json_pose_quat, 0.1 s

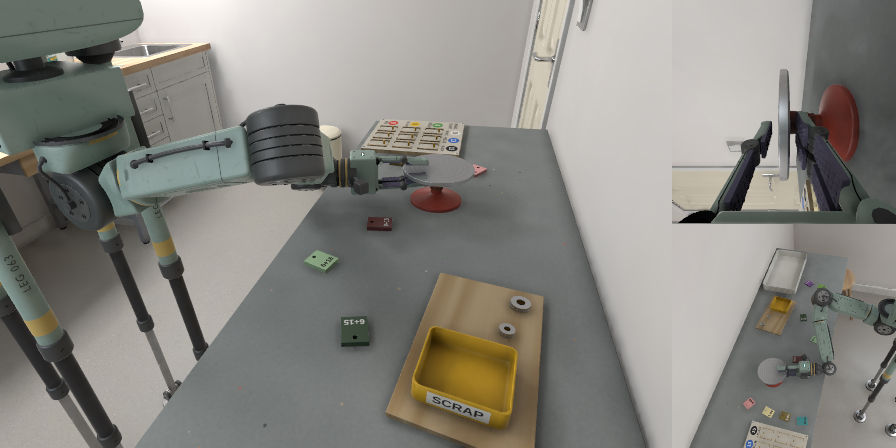R 605 466 76, 87 50 0, 0 0 -100, 30. Camera 891 -302 452, -47 71 -53, 85 53 -5
{"arm": {"position": [0.605, 0.466, 0.076], "rotation": [0.612, -0.612, 0.355, -0.353], "gripper": 0.030}}

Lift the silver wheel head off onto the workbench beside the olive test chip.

{"arm": {"rotation": [0.612, -0.612, 0.355, -0.352], "gripper": 0.000}}
